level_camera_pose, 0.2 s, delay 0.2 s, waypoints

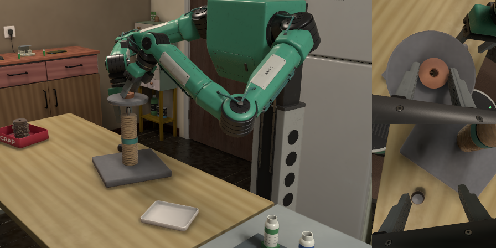R -235 504 1584, 12 97 -19, -38 -13 -92, 70. L -197 367 1450, -48 83 27, 48 0 88, 42. Base. Camera 659, 0 32 95, 100 0 0
R441626646512597481462487408070 L451592613452583527548500588042 B500500500

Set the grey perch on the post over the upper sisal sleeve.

R439636652509599491491492401064 L451592613452583527548500588037 B500499500
